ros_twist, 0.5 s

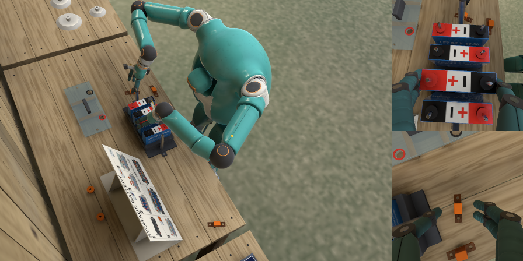R 388 -229 68, 34 -12 -93, -33 -94 0, 58, tips 0 -38 146, 12 37 147, -12 37 146. L 402 29 115, 1 -45 -89, -100 -1 -1, 125, tips 0 74 145, 12 -68 147, -12 -68 146. Base. Camera 795 846 1493, -34 -42 -84, -87 48 11

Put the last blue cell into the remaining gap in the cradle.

right_twist: {linear: {x: 0.000, y: 0.000, z: 0.000}, angular: {x: 0.00, y: 0.00, z: 0.00}}
right_gripper: {position: 0.059}
right_thumb: {thumb_x: 0.000, thumb_y: 0.000, thumb_z: 0.000}
right_index: {index_x: 0.000, index_y: 0.000, index_z: 0.000}
right_middle: {middle_x: 0.000, middle_y: 0.000, middle_z: 0.000}
left_twist: {linear: {x: 0.000, y: 0.000, z: -0.025}, angular: {x: 0.00, y: 0.00, z: 0.00}}
left_gripper: {position: 0.110}
left_thumb: {thumb_x: 0.000, thumb_y: 0.000, thumb_z: 0.000}
left_index: {index_x: 0.000, index_y: 0.000, index_z: 0.000}
left_middle: {middle_x: 0.000, middle_y: 0.000, middle_z: 0.000}
cmd_vel: {linear: {x: 0.000, y: 0.000}, angular: {z: 0.000}}
